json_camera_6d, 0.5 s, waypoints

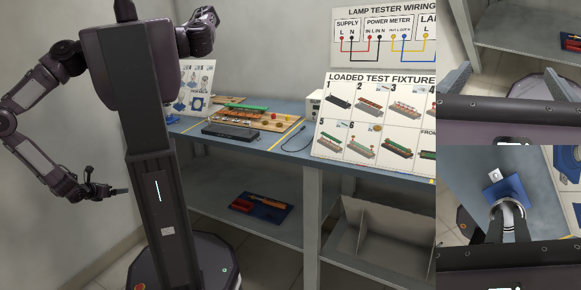R -262 -207 1592, 12 90 42, 85 -32 42, 14. L -449 189 1374, 46 5 89, 88 9 -46, 110. Base. Camera 1347, -12 -90 -42
{"right": {"position": [-0.262, -0.207, 1.592], "rotation": [-0.512, -0.306, 0.802, 0.850, -0.316, 0.422], "gripper": 0.014}, "left": {"position": [-0.449, 0.189, 1.374], "rotation": [0.106, -0.994, -0.001, 0.883, 0.095, -0.460], "gripper": 0.110}, "base": [0.000, 0.000, 0.000]}

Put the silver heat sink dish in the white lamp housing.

{"right": {"position": [-0.251, -0.229, 1.572], "rotation": [-0.530, -0.323, 0.784, 0.843, -0.308, 0.442], "gripper": 0.014}, "left": {"position": [-0.449, 0.189, 1.374], "rotation": [0.107, -0.994, -0.002, 0.883, 0.096, -0.459], "gripper": 0.110}, "base": [0.000, 0.000, 0.000]}
